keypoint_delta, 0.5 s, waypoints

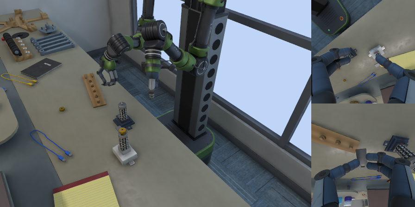R -240 718 1037, -12 97 -22, 79 -4 -61, 12, tips 0 -15 128, 12 14 131, -12 14 130. L -5 586 796, 0 100 0, -6 0 -100, 55, tips 0 37 134, 12 -35 135, -12 -36 135. Base. Camera 848, 1 63 78, 100 -1 0

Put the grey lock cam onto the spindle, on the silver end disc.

R523486413536507528524510574t500502499i500499499m500499499 L500500500500500495501500504t500500500i500500500m500500500 B500500500
